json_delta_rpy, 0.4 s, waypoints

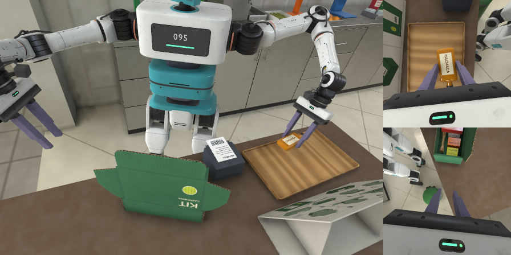R 518 -300 1026, -4 36 -93, 100 -2 -5, 37. L 225 478 882, 22 -26 -94, -77 -64 -1, 56. Base. Camera 924 121 1502, -74 -5 -67, -13 99 6

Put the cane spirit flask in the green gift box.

{"right": {"position": {"x": 0.2, "y": -0.1, "z": -0.1}}, "left": {"position": {"x": 31.5, "y": -43.3, "z": 27.4}, "rotation": {"roll": -0.1, "pitch": 0.0, "yaw": 6.5}, "grip": 0.36}}
